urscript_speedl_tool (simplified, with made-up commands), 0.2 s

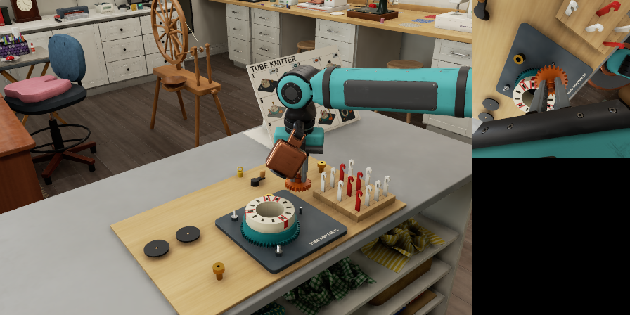R 124 535 911, 0 100 -1, 99 0 -17, 15. Camera 674, -2 46 89, 100 5 0

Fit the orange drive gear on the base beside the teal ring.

speedl(in_tool([0.012, 0.008, 0.163, 0.00, 0.00, -0.02]), a=5)
rq_move(234)
